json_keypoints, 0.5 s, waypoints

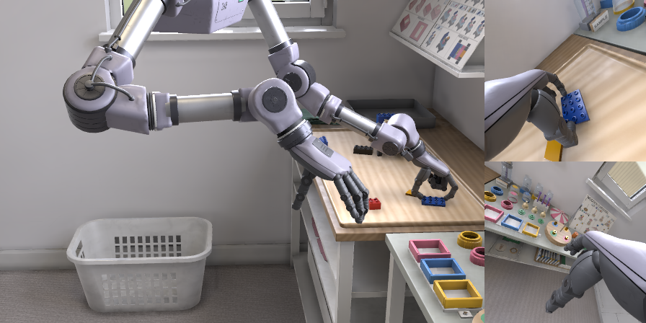R 397 -406 255, 0 0 -100, 100 0 0, 96, tips 15 -12 123, 26 105 124, 5 106 125, -16 106 122, -40 102 103. L 573 278 16, 0 0 -100, -97 -25 0, 35, tips 15 -12 114, 24 -80 114, 5 -44 68, -12 -41 61, -27 -39 55. Base. Camera 582 -1480 732, -29 90 -34, 95 31 -1
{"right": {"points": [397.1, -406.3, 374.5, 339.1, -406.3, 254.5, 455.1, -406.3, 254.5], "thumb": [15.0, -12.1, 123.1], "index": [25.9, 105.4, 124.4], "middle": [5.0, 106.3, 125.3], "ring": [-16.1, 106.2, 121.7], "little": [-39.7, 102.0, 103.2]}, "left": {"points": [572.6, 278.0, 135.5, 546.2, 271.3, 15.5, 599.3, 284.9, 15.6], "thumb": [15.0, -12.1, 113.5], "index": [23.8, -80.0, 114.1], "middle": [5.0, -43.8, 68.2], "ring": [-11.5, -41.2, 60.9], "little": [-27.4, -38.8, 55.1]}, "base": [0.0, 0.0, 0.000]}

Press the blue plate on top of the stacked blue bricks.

{"right": {"points": [396.9, -406.3, 374.5, 338.9, -406.3, 254.5, 454.9, -406.2, 254.4], "thumb": [15.0, -12.0, 123.1]}, "left": {"points": [572.6, 278.1, 161.2, 553.5, 273.2, 41.2, 592.0, 283.0, 41.3], "thumb": [17.0, -26.1, 110.4], "index": [22.8, -66.1, 110.1], "middle": [5.0, -43.8, 65.8], "ring": [-11.5, -41.2, 58.6], "little": [-27.4, -38.8, 53.8]}, "base": [-0.1, 0.1, 0.000]}
